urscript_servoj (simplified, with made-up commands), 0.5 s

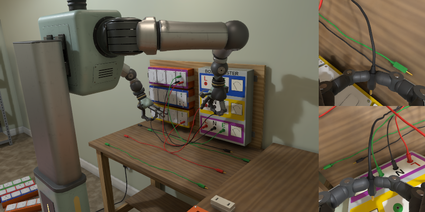R joints 88 40 -102 87 -66 0 66, 599 -214 211, 11 14 -98, 32 93 17, 5, tips 0 -13 129, 23 89 140, 0 10 131, -23 88 140. L joints 81 42 -124 75 -28 16 61, 604 246 84, 15 -40 -91, -32 85 -42, 5, tips 0 13 129, 23 -89 140, 0 -10 131, -23 -93 138. Torso joints 892. Base. Camera -456 -908 626, 67 69 -28, 70 -71 -6
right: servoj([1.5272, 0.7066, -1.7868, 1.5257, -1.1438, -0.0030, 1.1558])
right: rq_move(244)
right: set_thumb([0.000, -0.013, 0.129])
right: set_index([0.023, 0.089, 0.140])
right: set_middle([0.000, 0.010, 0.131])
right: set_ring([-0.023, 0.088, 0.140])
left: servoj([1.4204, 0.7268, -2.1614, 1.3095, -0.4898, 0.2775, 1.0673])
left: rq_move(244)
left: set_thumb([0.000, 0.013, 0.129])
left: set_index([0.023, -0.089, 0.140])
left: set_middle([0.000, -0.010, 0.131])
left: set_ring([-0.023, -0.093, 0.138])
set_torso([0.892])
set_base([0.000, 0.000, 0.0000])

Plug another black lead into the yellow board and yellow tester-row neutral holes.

right: servoj([1.5512, 0.5405, -1.8420, 1.3752, -1.0957, 0.0908, 0.8659])
right: rq_move(255)
right: set_thumb([0.000, 0.002, 0.118])
right: set_index([0.023, 0.086, 0.141])
right: set_middle([0.000, -0.014, 0.112])
right: set_ring([-0.023, 0.086, 0.141])
left: servoj([1.3895, 0.5070, -2.1913, 1.1460, -0.4111, 0.4118, 0.8907])
left: rq_move(255)
left: set_thumb([0.000, -0.003, 0.118])
left: set_index([0.023, -0.085, 0.141])
left: set_middle([0.000, 0.015, 0.112])
left: set_ring([-0.023, -0.091, 0.138])
